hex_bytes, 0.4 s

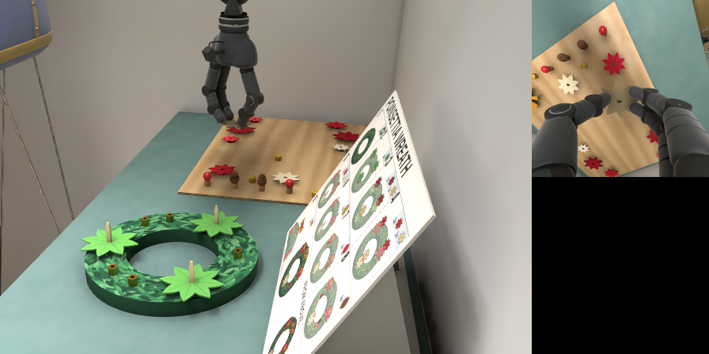R -57 359 1157, 0 100 1, -76 0 65, 28, tips 0 -27 176, 15 22 177, -15 27 178. Base. Camera 476, 1 40 92, 100 -3 0

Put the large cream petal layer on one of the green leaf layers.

C7E6958028087FF7D5E95800800800800800800800800800800800800
